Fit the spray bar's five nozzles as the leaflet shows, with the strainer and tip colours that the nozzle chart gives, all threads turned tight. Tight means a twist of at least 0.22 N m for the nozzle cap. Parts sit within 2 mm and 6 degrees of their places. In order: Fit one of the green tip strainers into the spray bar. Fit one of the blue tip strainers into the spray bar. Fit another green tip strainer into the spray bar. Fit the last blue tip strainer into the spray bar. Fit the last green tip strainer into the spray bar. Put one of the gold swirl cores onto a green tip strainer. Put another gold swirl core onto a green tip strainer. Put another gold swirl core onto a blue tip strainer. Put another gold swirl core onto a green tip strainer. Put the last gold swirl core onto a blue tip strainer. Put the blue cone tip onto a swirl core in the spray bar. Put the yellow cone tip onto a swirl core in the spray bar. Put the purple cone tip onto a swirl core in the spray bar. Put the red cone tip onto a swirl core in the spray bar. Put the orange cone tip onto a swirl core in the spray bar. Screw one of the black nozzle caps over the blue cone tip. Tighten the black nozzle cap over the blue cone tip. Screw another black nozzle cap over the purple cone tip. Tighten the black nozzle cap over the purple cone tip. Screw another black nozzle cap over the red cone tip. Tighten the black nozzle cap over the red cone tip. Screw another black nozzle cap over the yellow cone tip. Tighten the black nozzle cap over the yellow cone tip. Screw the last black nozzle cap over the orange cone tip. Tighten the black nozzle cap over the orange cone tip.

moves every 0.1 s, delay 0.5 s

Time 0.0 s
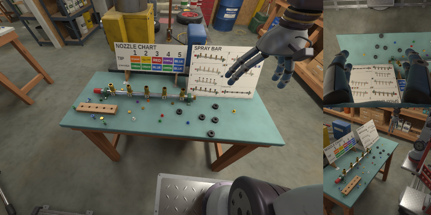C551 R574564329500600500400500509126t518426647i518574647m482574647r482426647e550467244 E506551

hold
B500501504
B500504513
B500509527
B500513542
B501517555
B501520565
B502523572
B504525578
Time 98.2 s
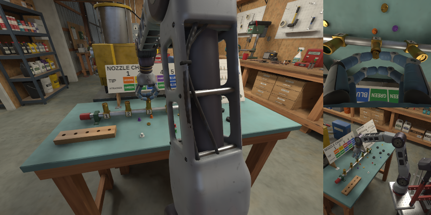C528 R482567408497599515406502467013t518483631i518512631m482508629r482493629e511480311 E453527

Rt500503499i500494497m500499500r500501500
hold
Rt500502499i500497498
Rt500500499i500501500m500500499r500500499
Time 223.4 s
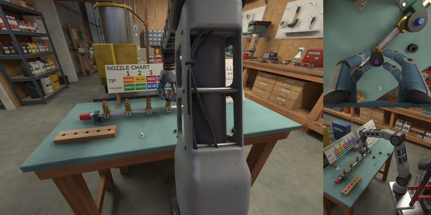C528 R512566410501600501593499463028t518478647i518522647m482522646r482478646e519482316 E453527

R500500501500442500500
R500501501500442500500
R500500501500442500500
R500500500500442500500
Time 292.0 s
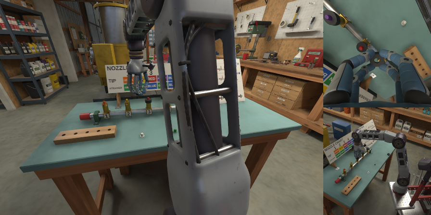C528 R469552396500600500468500405009t519488645i518513645m482511645r482488645e507480309 E453527

R493502501500494500500
R497501501
hold
R500500500500500501500
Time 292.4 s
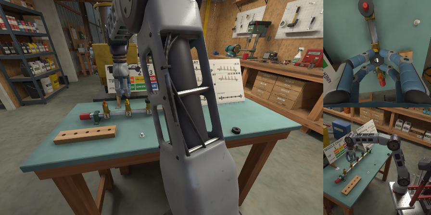C528 R454557397500600500513500401009t519488645i518513645m482511645r482488645e500484315 E453527

hold
hold
hold
hold
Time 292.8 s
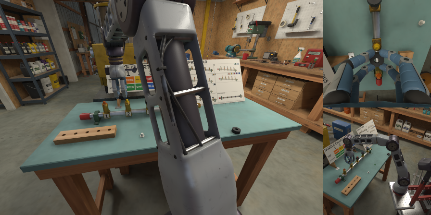C528 R452558398500600500518500402009t519488645i518513645m482511645r482488645e499485316 E453527

hold
R507502501502500498500
R513504502504500497500
R515506501504500498500
R512509501503500499500
R507510501502500499500
R502511500
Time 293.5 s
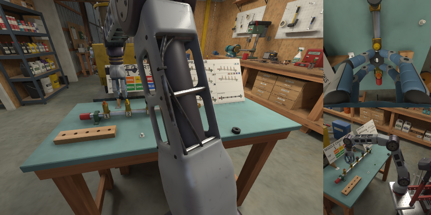C528 R452558398499600500519500402009t519488645i518513645m482511645r482488645e499484316 E453527

R500509500
R499506500
R500503500
R500502500t499507497i501486494m501490496r501513495
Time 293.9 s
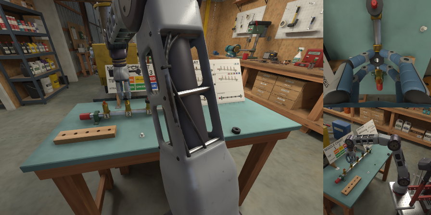C528 R457561399502600505519505402009t519488645i518513645m482511645r482488645e501483313 E453527

R500501500
hold
hold
hold
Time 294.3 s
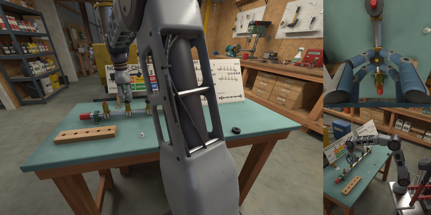C528 R457564399503600506519505402009t519488645i518513645m482511645r482488645e501483314 E453527

R500502500t499509496i501484493m501488495r501515493
R500503500i501483492m501487494r501516492
R500503500i501483492m501487494r501516492
R500502500500501500500t499509496i501484492m501487494r501516493
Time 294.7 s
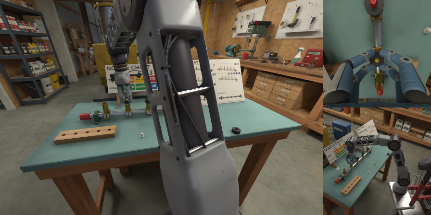C528 R457564399503600506519505402009t519488645i518513645m482511645r482488646e501483314 E453527

R500502500500505500500
R500501500500511500500
R500501501500521500500
R500501501500530500500
R500501501500542499500i501484493m501487495r501516493
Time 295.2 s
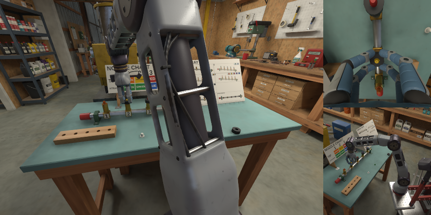C528 R457565399503600506519505402008t519488645i518512645m482511645r482488645e501483314 E453527

R499501501500550499500
R500501502500555500500
R500501502500556500500i501484493m501487495r501515493
R500501502500556500500i501484493m501487494r501515493
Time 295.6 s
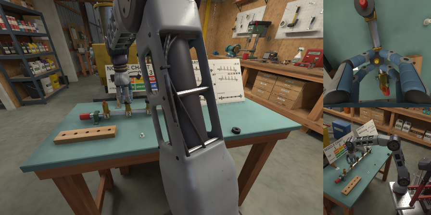C528 R457565399504600505492505400008t519488645i518512645m482511645r482488645e500484315 E453527

R500501502500555500500t499509496i501484493m501486494r501515493
R501501502500556500500i501484493m501487494r501515493
R501501502499556500500i501484493m501487495r501515494
R501501502500556500500i501484493m501487495r501515494
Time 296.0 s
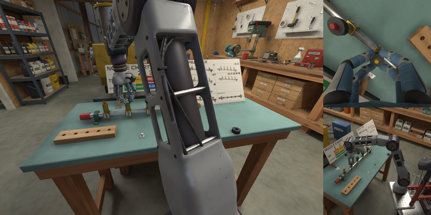C528 R457565399506600501428505430008t519488645i518512645m482511645r482488645e499485317 E453527

R501501502500555499500i501484493m501487495r501515494
R502501502500556499500i501484493m501487495r501515493
R502501502500556500500i501484493m501487495r501516493
R502501501500556500500i501484493m501487495r501516493
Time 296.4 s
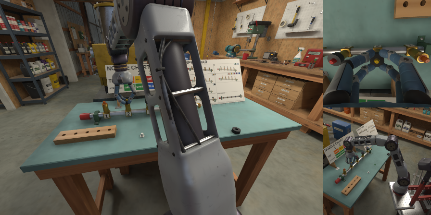C528 R457565399504600496400504500008t519488645i518512645m482511645r482488645e499486319 E453527

R502501501500556500500i501484493m501487495r501516493
R502501501500556500500i501484493m501487495r501516493
R502501500500555500500i501484493m501487495r501516493
R502501500500555500500i501485493m501488495r501516493
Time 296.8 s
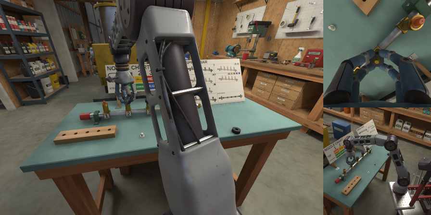C528 R457566399501600494428505569008t519488645i518512645m482511645r482488645e500486320 E453527

R502501500500556500500i501485493m502488495r501516493
R502501500500556500500i502485493m502488495r502516493
R502502499500556500500i502485493m502488495r502516493
R501501499500556500500i502485493m502488495r502516493
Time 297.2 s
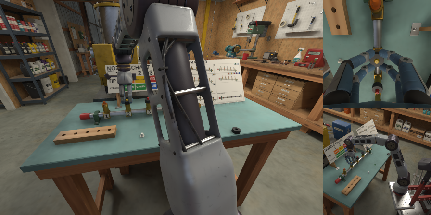C528 R457566399497600495487505599008t519488645i518512645m482511645r482488646e501485319 E453527

R501501499500556500500i502485493m502488495r502516493
R501501499500556500500i502485493m502488495r502516493
R500502499500556499500i502485493m502488495r502516493
R500502499500555499500i502485493m502488495r502516493
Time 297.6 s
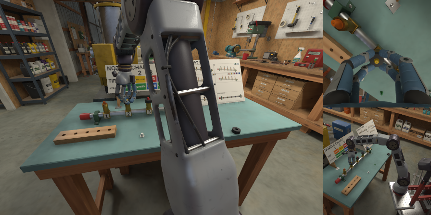C528 R458566399494600499567505574008t519488645i518512645m482511645r482488646e502484316 E453527

R500502499500555500500i502485493m502488495r502516493
R500501500500556500500i502485493m502488495r502516493
R500501500500552500500i502485493m502488495r502516493
R500501500500534500500i502485494m502488495r502516493
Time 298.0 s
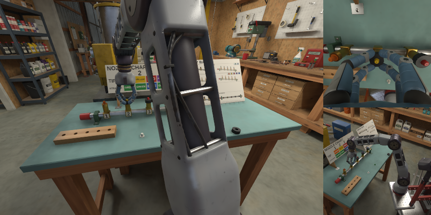C528 R458566399495600504600505506008t519488645i518512645m482511645r482488646e503483314 E453527

R500501500500515500500i502485493m502487495r502516493
Ri502485493m502488495r502516493
Ri502485493m502487495r502516493
Ri502485493m502487495r502516493
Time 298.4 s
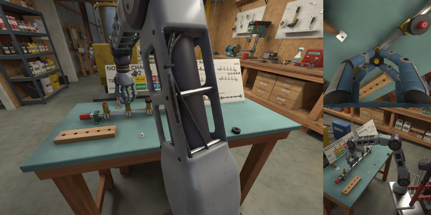C528 R457566398498600506582505443008t519488645i518512645m482511645r482488646e502483313 E453527

R500501500500499499500t499505498i501492497m501494498r501508497
R500501500500497499500t500499500i500499500m500499500r500501500
R500502500500497500500i500501500m500501500r500499500
R501502500500497500500t500499500
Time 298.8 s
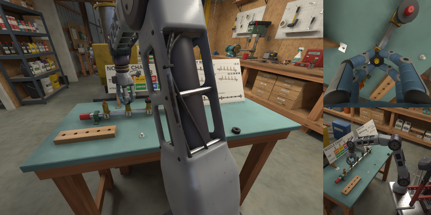C528 R457566398499600506568505427008t519488645i518512645m482511645r482488646e502483313 E453527

R501502500500493500500t500499500i500500499m500501500r500500499
R501501500500486500500t500499500i500501500m500502500r500499500
R501501500499474500500t499494500i500505500m500507500r500495500
R501501501499458500500t499492501i500507501m500510501r500493500
R501501501499446500500t499491501i500508501m500511501r500493500
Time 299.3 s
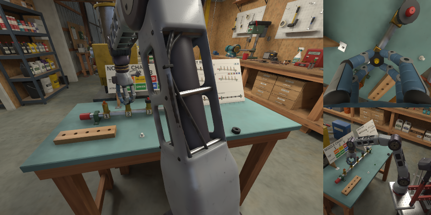C528 R457566398499600506570505429011t519487645i518514646m482512645r482486646e502483313 E453527

R501500501500442500500i500504501m500506501r500496500
R500500501500442500500t500499501m500501501r500499501
R500500501500442500500
R500500501500442500500
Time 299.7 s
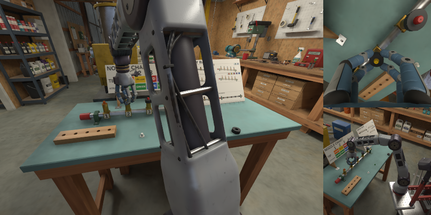C528 R458566399498600505590504457020t519482645i518517645m482517645r482482646e502483313 E453527

R500500501500442500500t500501500
R500500501500442500500
R500500501500442500500
R500500500500442500500
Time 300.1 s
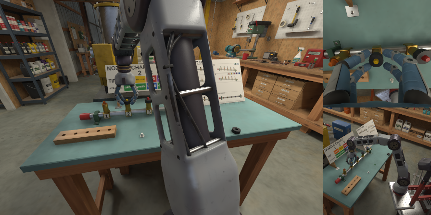C528 R458566399496600501594504535028t519478646i518522646m482522647r482478647e502483315 E453527

R499500501501442500500
R499500500501442500500
R499500500501442500500
R499500500501442500500
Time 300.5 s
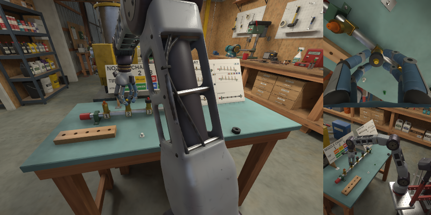C528 R458566399496600498540503592027t519478647i518522646m482521647r482478647e502484317 E453527

R499500500501442500500
R499500500500442500500
R500500500500442500500
R500500500501442501500
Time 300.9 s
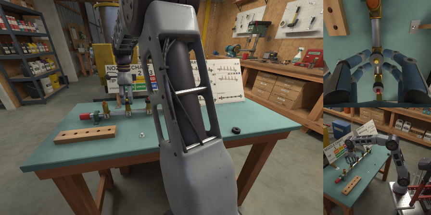C528 R458566399499600497471502596027t519478647i518522646m482521647r482478647e501485318 E453527

R500500499501442501500
R500500499500442501500
R500500500500442500500
R500500500500442501500
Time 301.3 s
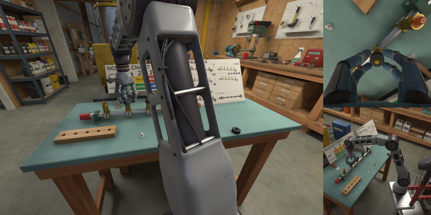C528 R457566399501600498407502536027t519478647i518522646m482521647r482478647e500485318 E453527

R500500499500442501500
R501500500500442501500
R500500500500442501500
R500501500500442501500
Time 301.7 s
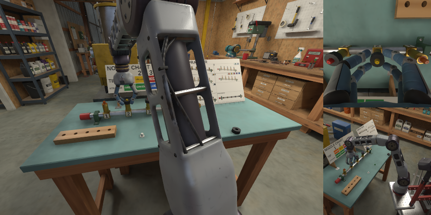C528 R457566399501600499406501467027t519478647i518522646m482521647r482478647e500485317 E453527

R500500500500443501500
R500500500500455500500
R500500500500475500500
hold
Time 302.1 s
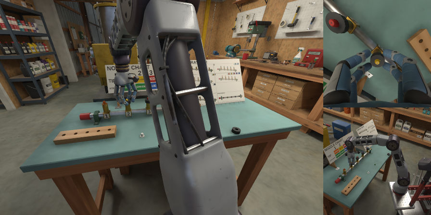C528 R458566399501600500458500409027t519478647i518522646m482521647r482478647e501484317 E453527

hold
hold
R500500500500502500500t500502500i500499500m500498500r500502500
R500500500500503500500t500505500i500496500m500495500r500506500
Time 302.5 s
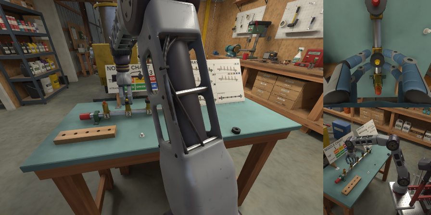C528 R457566399500600500526500403027t519478647i518522646m482521647r482478647e501484317 E453527

R500500500500503500500
R500500500500503500500t500505500i500496500m500495500r500506500
R500500500500503500500t500505500i500496500m500495500r500505500
R500500500500504500500i500496500
R500500500500510500500t500501500i500499500m500498499r500503499
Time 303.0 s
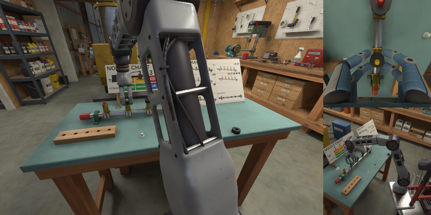C528 R457566399500600500527500404026t519479646i518521646m482521647r482479647e501484316 E453527

R500500500500520500500t500503498i500495498m500493497r500508497
R500500500500536500500t500507497i500490496m500488495r500513495
R500500500500549500500r500511495
R500500500500556500500t500507497i500490496m500487495r500511495
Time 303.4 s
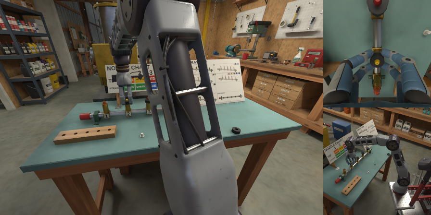C528 R457566399500600500523500403015t519486647i518516646m482516647r482484647e501484316 E453527

R500499500500558500500t500508496i500489495m500485494r500513494
R500499500500558499500t500509496i500487494m500484493r500514494
R500499500500558499500t499511495i500485493m500482492r500517492
R500499501500558500500
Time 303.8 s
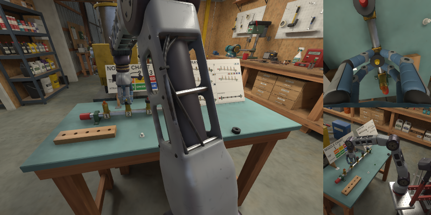C528 R457566399500600500496500400011t519487646i518514646m482515646r482487646e501484316 E453527

R501499501500558500500
R500499501500558500500
R500499501500559500500r500516493
R500499501500559500500
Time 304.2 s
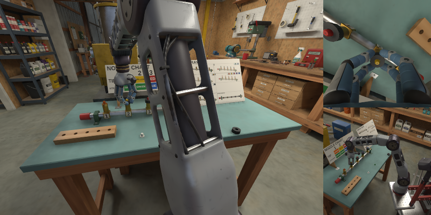C528 R457566399500600500420501440009t519488645i518513645m482514646r482488646e501484316 E453527

R500499501500558500500
R500499501500558500500
R501499501500558500500
R501499501500558500500
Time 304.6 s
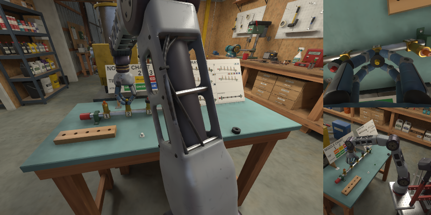C528 R457567399500600500401500515009t519488645i518513645m482513646r482488646e501484316 E453527

R501499501500558500500
R501499501500559500500
R501499501500559500500
R501499501500558499500
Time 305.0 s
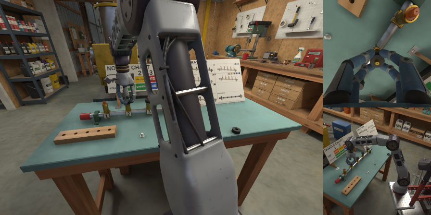C528 R457567399500600500443500582008t519488645i518513645m482513646r482488646e501484317 E453527

R501499501500558499500
R501499501500558499500
R501499500500558500500
R501499500500558500500i500486494r500518491
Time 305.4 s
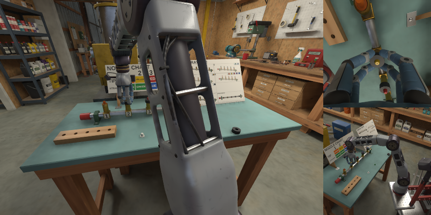C528 R457567399500600500520500598008t519488645i518512645m482513646r482488646e501484317 E453527

R501499500500559500500
R501499501500559499500
R501499501500558499500
R501499500500558499500
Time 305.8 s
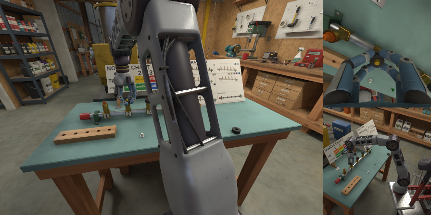C528 R457567399500600500584500554008t519488645i518512645m482513646r482488646e501484317 E453527

R501499500500554499500
R501499500500536500500
R501499501500515500500
hold
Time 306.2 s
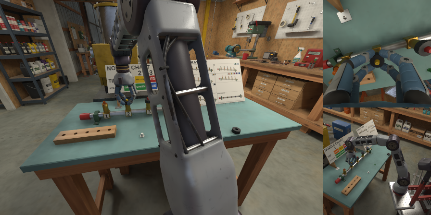C528 R457567399500600500597500476008t519488645i518512645m482513646r482488646e501484317 E453527

hold
Rt500510496r500517492
R501499500500497500500t500505497i500491496m500488495r500511495
R501499500500496500500t500497500i500501500m500500499r500500499
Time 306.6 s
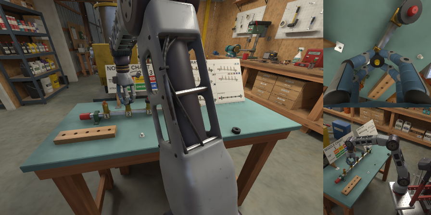C528 R457567399500600500567500426008t519488645i518512645m482513646r482488646e501484317 E453527

R500499500500495500500t499491502i500508502m500507501r500492501
R500499501500490500500t499490502i500509502m500509501r500491501
R500499501500481500500t499491501i500509502m500509501r500491501
R501500500500466500500t500497500i500505500m500505500r500496500
R500500500501452500500i500501500m500501500r500499500
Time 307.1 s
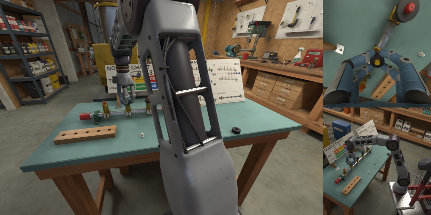C528 R457567399500600500566500425008t519488645i518512645m482513646r482487646e501484317 E453527

R500500500501444500500
R500500500500442500500t500501500
R500500500500441500500
R500500500500441501500
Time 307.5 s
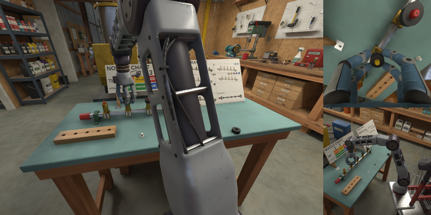C528 R457566399500600500579500439028t518477647i518521647m482522647r482478647e501484317 E453527

R500500500500442501500
R500500500500442500500
R500500500500442500500
R500500500500442500500
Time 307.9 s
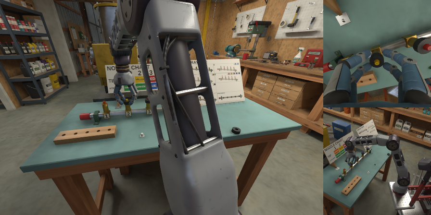C528 R458566399500600500600500500028t519478647i518522647m482522647r482478647e501484316 E453527

R500501500500442500500
R500500500500442500500
R500500500500442500500
R500500500500442500500
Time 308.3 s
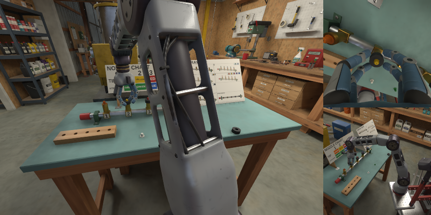C528 R457566399500600500569500573027t518479647i518521647m482522647r482478647e501484317 E453527

R500500500500442500500
R500500500500442501500
R500500500500442501500
R500500500500441500500
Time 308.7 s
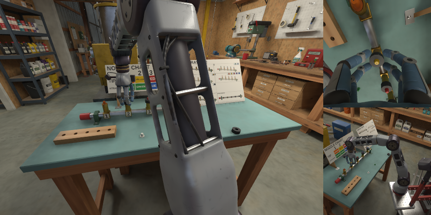C528 R457567399500600500495500600027t518479647i518521647m482522647r482478647e501484317 E453527

R500500500500441500500
R500500500500442500500
R500500500500442500500
R500500500500442500500
